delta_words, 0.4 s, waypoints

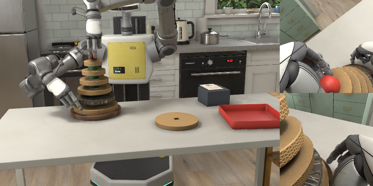R -283 399 1343, 51 82 26, 42 2 -91, 51, tips 11 5 134, 16 97 135, 7 47 81, -10 43 72. L -212 186 1402, -3 97 23, -16 -24 96, 30, tips 15 -26 134, 26 -72 135, 7 -74 135, -11 -47 60. Base. Camera 1240, -1 25 97, 100 2 0

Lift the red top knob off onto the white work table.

R right 1 down 3 tipaway 0 open 1t500499499i500500500m500500500r500500500 L right 3 down 1 near 1 ccw 55 tipright 1 close 15t500480495i499507498m499510497r500500500 B500500500
